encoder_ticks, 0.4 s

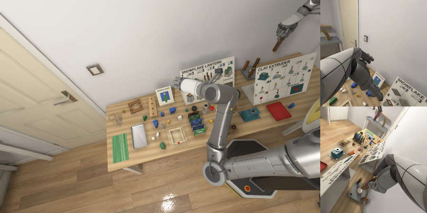R joints -14 92 4 110 120 -57 -51, 438 -508 1136, -6 4 -100, 54 84 0, 5, tips 16 35 134, 17 63 135, 7 49 68, -11 47 60. L joints 22 36 -17 138 15 -89 90, 607 223 1259, 45 -52 -72, -82 -55 -11, 104, tips 9 10 133, 25 -112 135, 7 -113 135, -11 -113 131. Torso joints 929. Base. Camera 294 599 1853, 45 -25 -86, -68 -72 -15
1893,3095,2091,3304,3417,1398,1465,5,16,35,134,17,63,135,7,49,68,-11,47,60,2301,2454,1853,3613,2216,1038,3073,104,9,10,133,25,-112,135,7,-113,135,-11,-113,131,929,0,0,2048

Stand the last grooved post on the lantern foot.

1948,2991,1970,3279,3310,1434,1452,0,18,56,127,20,43,127,7,49,68,-11,47,60,2301,2454,1854,3613,2216,1038,3073,104,9,10,133,25,-112,135,7,-113,135,-11,-113,131,929,0,0,2048
